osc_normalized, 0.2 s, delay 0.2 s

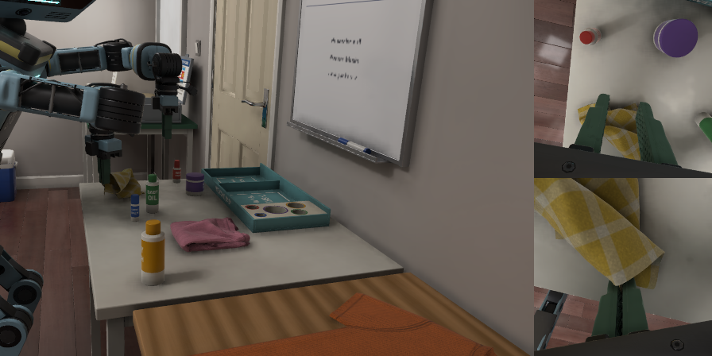R 341 -32 843, 2 2 -100, 57 -82 -1, 2. L 522 72 956, 1 -1 -100, 10 -99 1, 29. Base. Camera 390 -1451 1248, 28 92 -26, 96 -27 7

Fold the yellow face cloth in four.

[-0.071, -0.008, 0.005, 0.007, -0.006, -0.170, 1.00, 0.000, 0.000, 0.000, 0.000, 0.000, 0.000, 0.47, 0.000, 0.000, 0.000]
